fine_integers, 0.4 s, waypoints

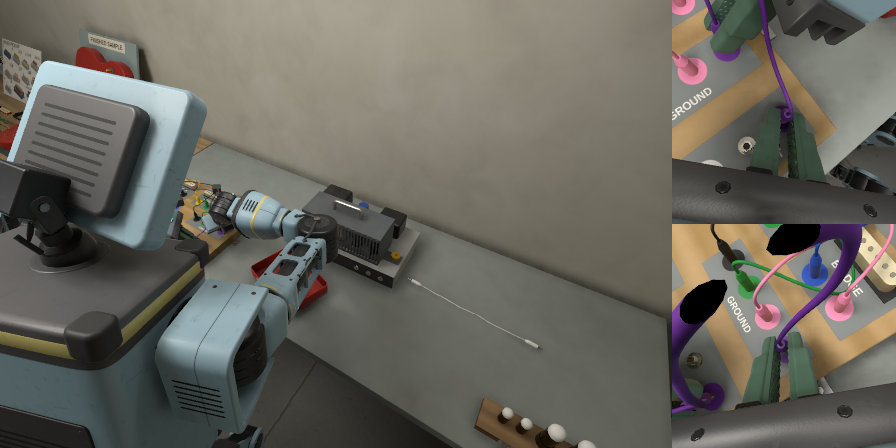R 547 79 61, 39 46 -80, 75 -66 -2, 9. L 462 123 63, 19 -51 -84, -94 -34 -1, 9. Base. Camera -177 -467 864, 70 15 -70, 20 -98 -1
54733,7930,6098,-24995,-11275,-8277,929,46213,12339,6304,22387,-15690,6754,886,0,0,0

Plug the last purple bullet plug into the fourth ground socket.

54645,7806,4609,-25051,-11290,-8197,0,46178,12483,4830,22406,-15701,6672,0,-2,-1,-1
